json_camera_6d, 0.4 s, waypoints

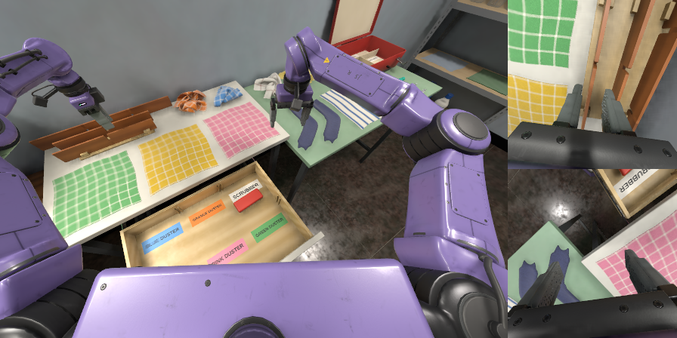R 114 -160 570, 0 53 85, -100 7 -4, 94. L -530 -169 612, 0 53 85, -53 -72 45, 32. Base. Camera 650, 0 -53 -85
{"right": {"position": [0.114, -0.160, 0.570], "rotation": [0.077, 0.848, -0.525, -0.997, 0.067, -0.037], "gripper": 0.094}, "left": {"position": [-0.530, -0.169, 0.612], "rotation": [-0.848, 0.452, -0.278, -0.530, -0.718, 0.451], "gripper": 0.032}, "base": [0.000, 0.000, 0.000]}

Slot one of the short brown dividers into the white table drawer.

{"right": {"position": [0.114, -0.160, 0.571], "rotation": [0.077, 0.848, -0.525, -0.997, 0.067, -0.037], "gripper": 0.094}, "left": {"position": [-0.529, -0.138, 0.661], "rotation": [-0.848, 0.452, -0.278, -0.531, -0.718, 0.450], "gripper": 0.032}, "base": [0.000, 0.000, 0.000]}
